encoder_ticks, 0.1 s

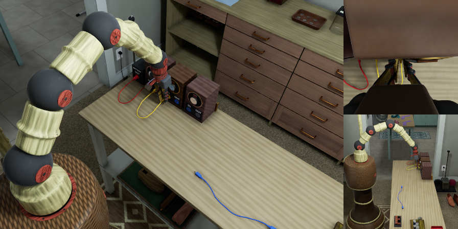R joints -24 40 24 78 -3 29 10, 660 283 58, 17 4 -99, 28 -96 0, 12. Torso joints 316. Base. Camera 88 -568 1127, 39 52 -76, 83 -55 4
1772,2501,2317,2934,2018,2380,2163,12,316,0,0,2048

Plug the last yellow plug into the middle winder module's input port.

1774,2512,2312,2918,2026,2379,2152,0,316,0,0,2048
